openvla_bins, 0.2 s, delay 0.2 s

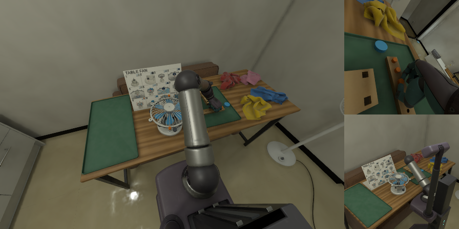R 327 -34 898, 3 63 78, 89 34 -31, 3, tips 18 33 106, 19 58 108, 7 44 72, -10 40 64, -21 40 57. Base. Camera 707, 0 -61 -79

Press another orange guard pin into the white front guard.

128 121 119 128 128 128 0 128 128 128 128 128 128 128 128 127 128 128 127 129 129 127 128 128 128
